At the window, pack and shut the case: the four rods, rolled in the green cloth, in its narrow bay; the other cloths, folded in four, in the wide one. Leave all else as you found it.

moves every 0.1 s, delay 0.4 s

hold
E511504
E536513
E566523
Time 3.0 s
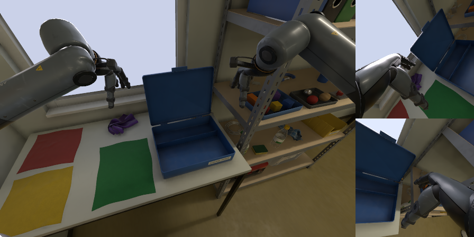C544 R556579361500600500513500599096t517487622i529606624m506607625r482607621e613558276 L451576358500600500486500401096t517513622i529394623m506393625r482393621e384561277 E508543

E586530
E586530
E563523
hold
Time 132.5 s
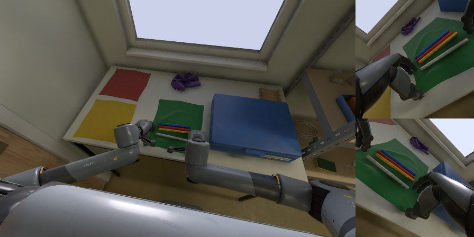C557 R518665318499600498520502598058t517510624i527584625m506584625r484584621e595607256 L468664332500600498480498402057t517490624i527417625m506416625r484416621e391597256 E510556

hold
hold
hold
L500501500
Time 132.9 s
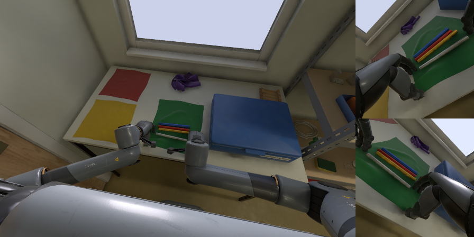C557 R517667318499600498520502598058t517510624i527584625m506584625r484584621e594608255 L468666332500600498480498402057t517490624i527417625m506416625r484416621e392598256 E510556

R500502500 L500502500
R500503500 L500503500
R500504500 L499504499
L499504499500500500500
R500504499m500501501 Li500499500
hold
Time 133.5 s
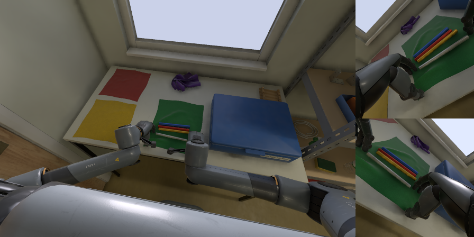C557 R517667318499600499520502598058t517510624i527584625m506584624r484584621e594608255 L468666332500600498480498402057t517490624i527417625m506416625r484416621e392598256 E510556

Ri500499500
Rm500501501 L500504500
hold
R500503500 Lm500499501
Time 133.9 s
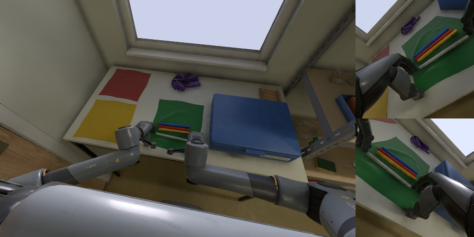C557 R517668319500600499520501598057t517510624i527584625m506583624r484584621e594608256 L468667332500600499480499402057t517490624i527416625m506416624r484416621e392598256 E510556

hold
Rm500502501
hold
Rm500502502
Rt500505500i499495500m500496501r500495500 Lt500495500i500505500m500505500r500505500
R501503501 L500504501
R501504502t500505500i500495500m500495500r500495500 L500504502r500505500
R501504502t500504500i500495500m500495500r500495500 L499504502t500496500i500505500m500505500r500505500
R501503502t500504500i500495500m500495500r500495500 L499504502t500496500i500505500m500505500r500505500
R501503502t500504500i500495500m500495500r500495500 L499504502i500505500r500505500
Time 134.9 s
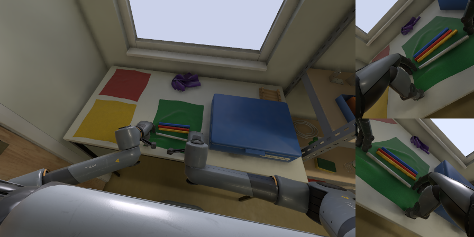C557 R517667319500600500520501598054t517512624i527581625m506583625r484582621e594608256 L468667332500600499480500402054t517488624i527418625m506418624r484418621e392598256 E510556

R501504502t500504500i500495500m500495500r500495500 L499504502t500496500i500505500m500504500r500505500
R500504502t500504500i500495500m500496500r500495500 L499504502t500496500i500505500m500504500r500505500
R501504502t500504500m500496500r500495500 L499504502t500496500i500505500m500504500r500505500
R501503502t500504500i500495500m500496500r500495500 L500504502t500495500i500505500m500504500r500505500
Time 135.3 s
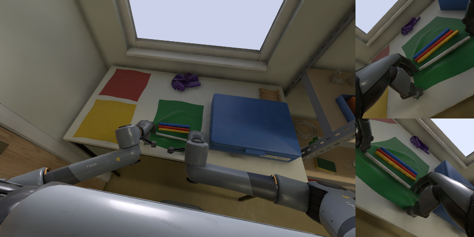C557 R518668320500600499520501598043t517516624i526576625m506577624r485576621e594608256 L468667334501600499480499402044t517483624i526422625m506424624r485424621e393599256 E510556

R501504502t500504500m500496500r500495500 L500504502t500495500i500504500m500504500r500505500
R501504503t500504500i500496500m500496500r500495500 L499505502t500495499i500504500m500504500r500505500
R501503502t500505500i500496500m500496500r500495500 L499504502t500495499i500504500m500504500r500505500
R501503503t500505500i500496500m500496500r500495500 L499504502t500495500i500504500m500504500r500505500
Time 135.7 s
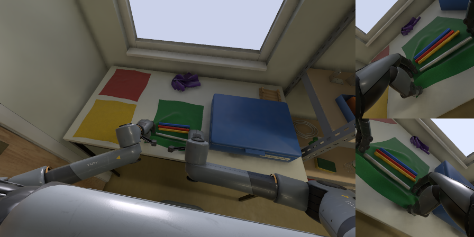C557 R518668321499600499520501598035t517520624i526571625m506572624r485570621e594608256 L468667335501600499480499402035t517479624i526427625m506428624r485430621e393599257 E510556

R501503503t500505500i500496500m500496500r500495500 L500504502i500504500m500504500r500505500
R501504503t500505500i500496500m500496500r500495500 L499504502t500497500i500504500m500504500r500505500
R501503503t500506499i500496500m500496500r500495500 L499505502t500496500i500504500m500504500r500505500
R501503503t500506499i500496500m500496500r500495500 L499504502t500495500i500504500m500504500r500505500
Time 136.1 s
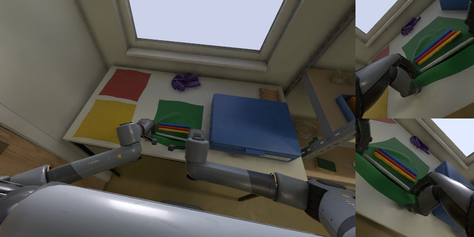C557 R518668322499600499520501598028t517523624i525567624m506568624r486565621e594608257 L469667336501600499480499402026t517474623i526431624m506433624r486435621e393599258 E510556

R501503503t500506500i500496500m500496500r500495500 L499504502i500503500m500504500r500505500
R501503502i500496500m500496500r500495500 L499505502t500495500i500503500m500504500r500505500
R501503502t500504500i500496500m500496500r500495500 L499504502t500495500i500503501m500504501r500505500
R501504501t500506500i500496500m500496500r500495500 Lt500494499i500503500m500504500r500505500
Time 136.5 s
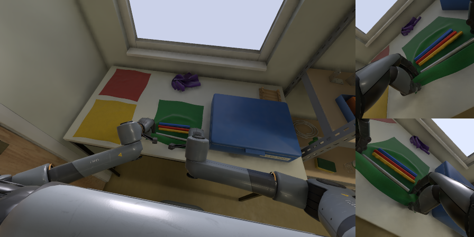C557 R518668323499600499520502598017t516529624i525562624m506563624r486558621e593607257 L469667337501600499480499402016t517470624i525436624m506438624r486442621e394599259 E510556

Ri500495500m500496500r500495500 Lt500494500i500505500m500505500r500505500
Rt500506500i500495500m500496500 Lt500494500i499505500m500506500
R501504501t501508499i499495500m500495500 Lt500497500
Rt501508499i499494499m500495500 Lt500499499i499506500m500501500r500501500
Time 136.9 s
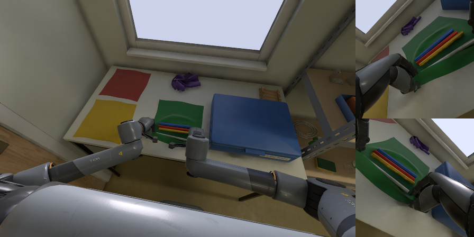C556 R518668324499600499520501598009t516532624i524558625m506558624r487552621e593607258 L469667338500600498480499402009t517466624i525440625m506442625r487448621e394599260 E510556

Rt501508499i499494499m500495500 Li499507499m500499499
R501504500t501503499m500495500 Li499507499
Rt501509498m500498499 L499504499t500493498i500504498m500503499
Rt502520493i499490496m500495497 Lt502483495i499508496m500506498
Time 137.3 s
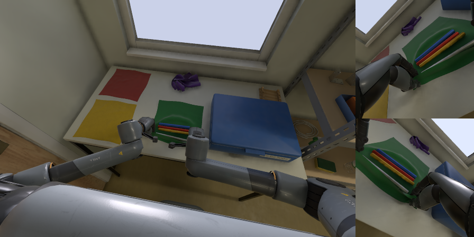C557 R518668324499600499520502598000t516537624i524553625m506554625r487548621e593607258 L469667338500600499480499402003t517464625i524444625m506447625r487452621e394600260 E510556

Rt504530488i499485494m500493496 L499504499t503474490i499513494m500508497
Rt505532487i499483493m500492496 Lt504473488i499515493m500508496
Rt505531487
Lt504475489
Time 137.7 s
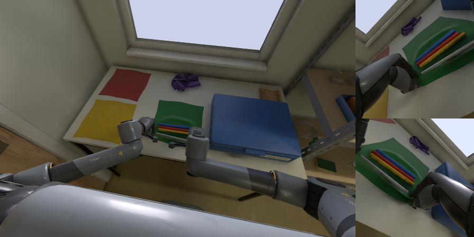C557 R518667324499600499520501598000t516536625i524551625m506551625r487548621e593607257 L469667338501600499480499402001t517464624i524448625m506447624r487452621e394600259 E510556

R501503500 L499503500
R501502500498500499500 L499502500499500501500
R501499501 L499499500498500501500
R501496502497499500500 L499496501497500501500
R502493503496499501500 L499493503495500502500
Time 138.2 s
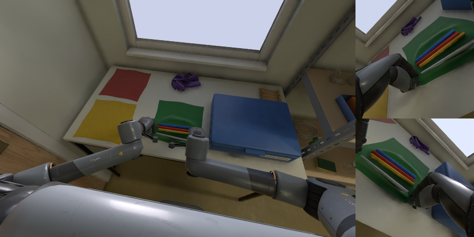C557 R518667324499600499520501598000t515538625i524551625m506551625r487548621e593607258 L469667338501600499480499402000t516461623i524447625m506447624r487452621e394600259 E510556

R502491504495500501500 L500490504494500502500
R503491506493500501500 L501490505493500502500
R502491509493500501500 L500491506492500502500
R502493509492500501500 L500492508491500502500
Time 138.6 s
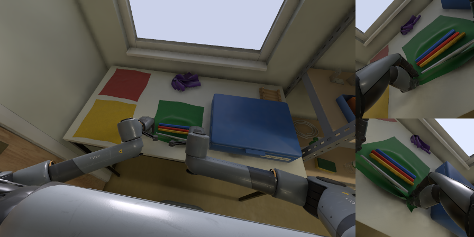C557 R518666324499600495519505598000t515538625i524551625m506551625r487548621e593607258 L469666337499600495481495402000t516460623i524447625m506448624r487452621e394599260 E510556

R502494510492500501500 L500494508491500502500
R503495510492500501500 L500496509491500501500
R503497510491500501500 L501497509492500501500
R503498511491501502500 L501498509492500502500
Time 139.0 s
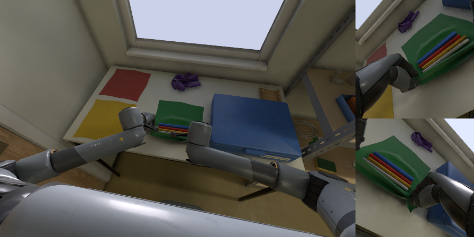C557 R519663327498599485519515597000t515538625i524551625m506551625r487548621e593605261 L469662339496599484481484403000t516460623i524447625m506448624r487452621e395597266 E510556

R503499511491501502500 L501499509491500502500
R503499511492500502500 L500499510491500502500
R503499511492500501500 L500499510492500502500
R502500510491500501500 L501500510492500502500
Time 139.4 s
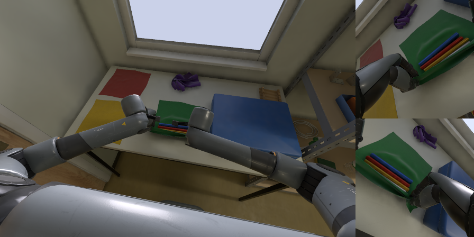C557 R520661330496596472519528594000t515538625i524551625m506551625r487548621e591603265 L470660342495596472481471406000t516460623i524447625m506448624r487452621e397596274 E510556

R502500510491500502500 L501500510492500502500
R503501511492500502500 L501501510492500502500
R503501511492500501500e493492514 L501502510492499502500
R503502511491500501500 L501503510491499501500
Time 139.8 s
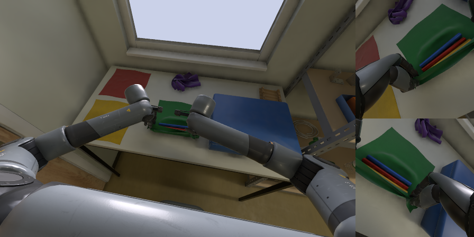C557 R521660335493592460518540590000t515538625i524551625m506551625r487548621e589602270 L470659346492591460482459411000t516460623i524446625m506448624r487452621e402596281 E510556

R503503511491500502500 L501503510491500501500
R503504510492500502500 L501503510492500502500
R502504508493500501500 L501503509493500502500
R502503507495500501500 L501503507495500501500
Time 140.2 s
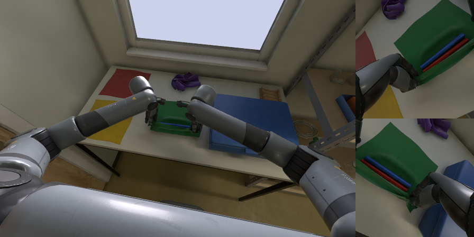C557 R521660339491585449517552584000t515538625i524551625m506551625r487548621e585599275 L471660349490585448484447417000t516460623i524446625m506448624r487452621e408596288 E510556

R502502505496500501500 L501503505496500501500
R502502503
R501501501499500500500 L500500501
hold
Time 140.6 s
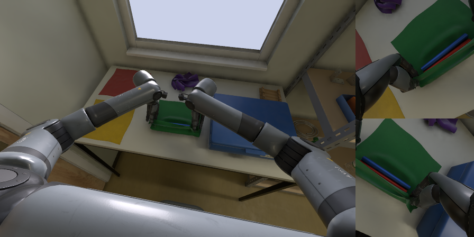C557 R522661342489579440515561577000t515538625i524551625m506551625r487548621e580596280 L471661353488579439485438423000t516460623i524446625m506448624r487452621e415595294 E510556

hold
hold
hold
hold
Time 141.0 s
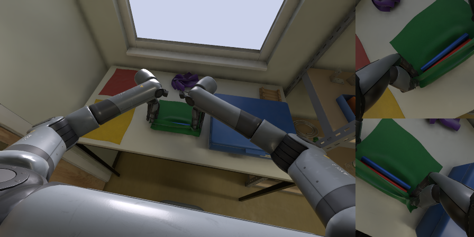C557 R522662343488576436515565575000t515538625i524551625m506551625r487548621e578596282 L472661354487576436486435425000t516460623i524446625m506448624r487452621e417595296 E510556

hold
hold
hold
hold
